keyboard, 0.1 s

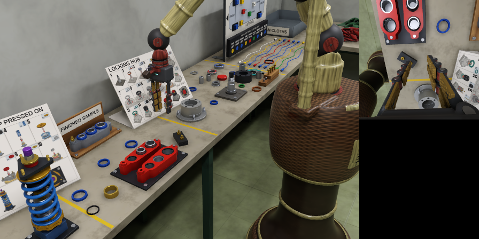R -97 637 1282, -1 100 -2, -81 0 58, 43. Base. Camera 799, -2 48 88, 100 5 0

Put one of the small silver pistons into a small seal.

> d12 w21
